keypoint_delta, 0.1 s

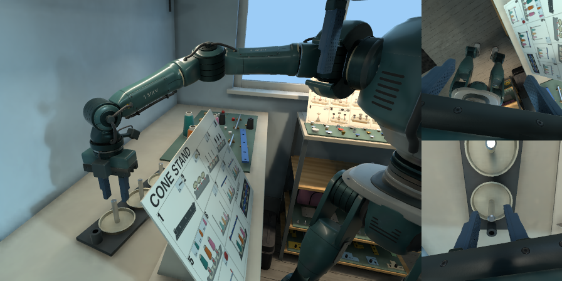R -223 380 485, 0 100 0, 98 0 -19, 38. L 187 38 280, 0 100 0, -58 0 82, 110. Base. Camera 1295, 1 42 91, 100 -3 0

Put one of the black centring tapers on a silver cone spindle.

R515482541486500502514500497 L500500501 B500500500
